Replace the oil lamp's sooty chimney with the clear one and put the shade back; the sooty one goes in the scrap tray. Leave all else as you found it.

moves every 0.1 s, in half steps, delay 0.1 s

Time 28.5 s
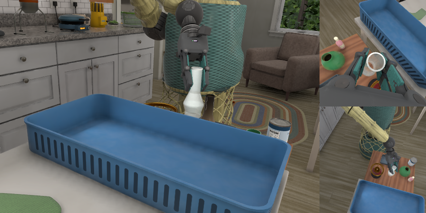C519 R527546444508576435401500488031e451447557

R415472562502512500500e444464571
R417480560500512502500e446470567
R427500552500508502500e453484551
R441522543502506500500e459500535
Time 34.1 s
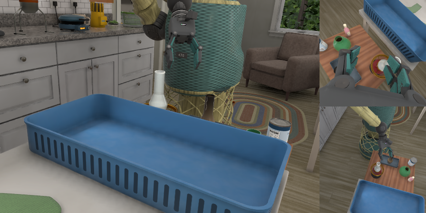C519 R525540472508577437401500487075e441432578

R598550482502486498500e562530429
R597548476500488498500e562532431
R597548472500488500500e564538431
R595548468500488500500e564542435
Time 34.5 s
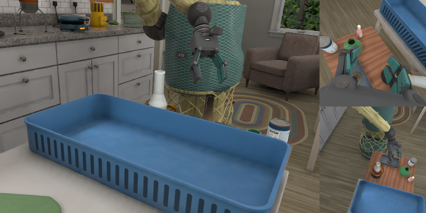C519 R546550467514578439403500478075e455438563

R593548464500486500500e565544438
R591548460500484500500e563548439
R589548458500484498500e561552443
R575548460500490498500e555550449
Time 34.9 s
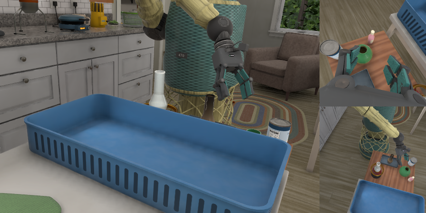C519 R566560459520578441406500467075e469447549

R559544465500494500500e549544459
R539536475e533536471
R520526484
R504510492
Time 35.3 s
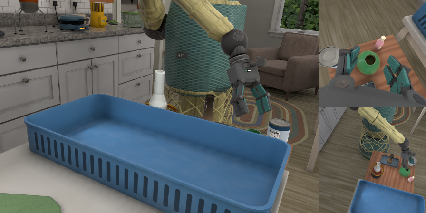C519 R577569452522579443407500463075e480457540

R500502500
hold
hold
R500506496
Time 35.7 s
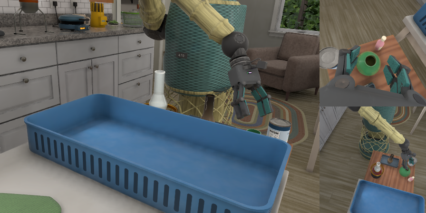C519 R577570451522579442407500464075e480458539

R502512492500500500497
R504524488
R504534484500500500487
R506540482e510534480
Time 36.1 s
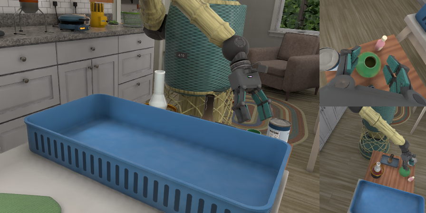C519 R577574449522579442407500463069e482460538

R506538482500500500496e508534480
R504528488
R504518492
hold
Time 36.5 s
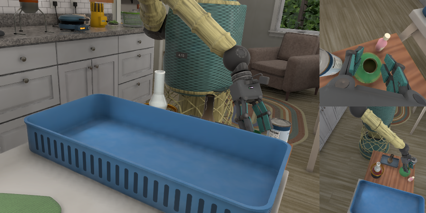C519 R578581446522579442407500463059e484466534

hold
hold
R500500500500500500477
R500500500
hold
